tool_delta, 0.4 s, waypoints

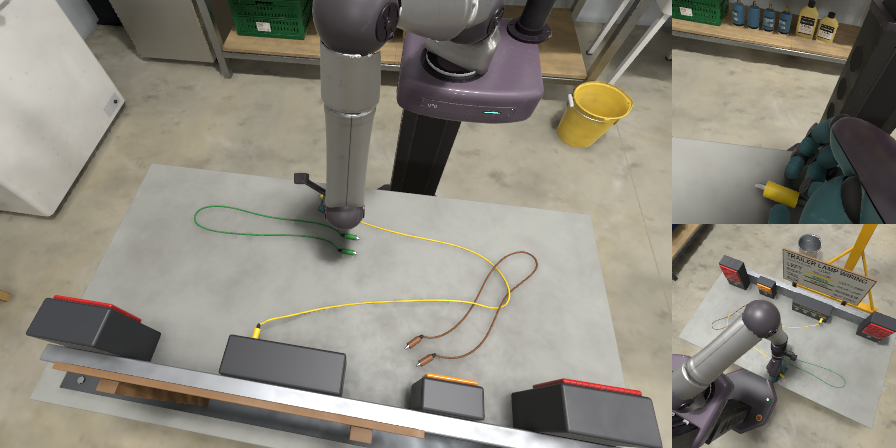R -50 770 507, -39 90 18, 42 0 91, 13, tips 17 27 106, 17 67 108, 6 43 74, -10 40 66, -21 39 60. Base. Camera 772, -3 87 49, 100 3 0

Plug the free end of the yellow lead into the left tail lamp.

R497500506t500500500i500500500m500500500r500500500l500500500 B500500500
